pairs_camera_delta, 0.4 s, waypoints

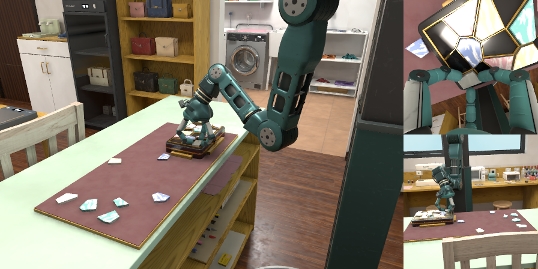R -11 31 1070, 0 92 40, 99 -7 16, 33, tips 0 -26 136, 20 12 137, -22 12 137. Base. Camera 506, 0 -92 -40

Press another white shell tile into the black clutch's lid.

position x=-2 y=-9 z=-7 grip=-14 thumb thumb_x=+0 thumb_y=+7 thumb_z=+0 index index_x=-3 index_y=-2 index_z=-1 middle middle_x=+5 middle_y=-2 middle_z=-1 | base forward=+0 left=+0 turn_left=+0.0
